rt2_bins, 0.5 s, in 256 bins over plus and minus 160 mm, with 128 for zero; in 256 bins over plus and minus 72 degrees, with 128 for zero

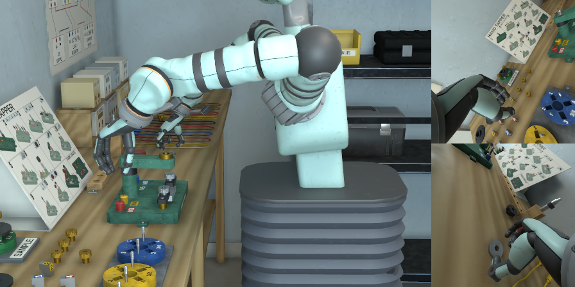R 414 -428 16, 0 0 -100, 76 64 0, 28, tips 13 11 91, 13 67 91, 5 37 62. L 403 453 219, 0 0 -100, -94 34 0, 19, tips 13 -24 105, 20 -55 105, 5 -55 105. Base. Camera 127 1760 617, 6 -96 -26, -100 -6 -1

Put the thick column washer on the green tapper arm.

0 128 129 113 128 128 128 166 128 128 128 128 128 128 128 128 128 128 128 128 128 128 128 194 128 128 128 128 128 128 128 128 128 128 128 128
